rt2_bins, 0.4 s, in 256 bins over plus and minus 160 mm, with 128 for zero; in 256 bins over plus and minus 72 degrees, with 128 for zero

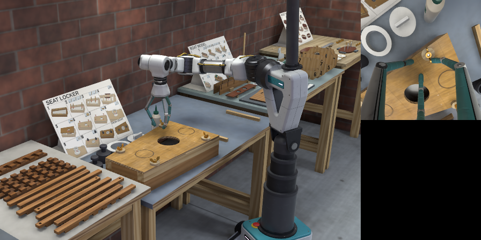R 505 -284 126, -2 -1 -100, -86 51 1, 51, tips 0 -29 199, 32 19 200, -25 15 199. Base. Camera 1268 1604 971, -38 -84 -37, -91 41 1

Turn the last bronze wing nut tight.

0 124 124 130 128 126 128 206 128 128 128 128 127 128 128 128 128 128 128 128
